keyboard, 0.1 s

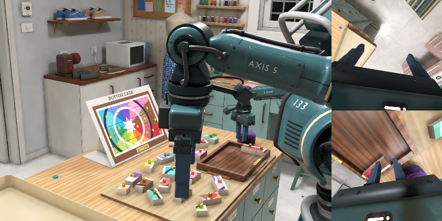R 359 623 1621, 0 100 0, -50 0 87, 31. L 39 279 564, 0 100 0, -14 0 -99, 110. Base. Camera 1569, 1 30 96, 100 -2 0

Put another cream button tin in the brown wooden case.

R> a24 w7 e2
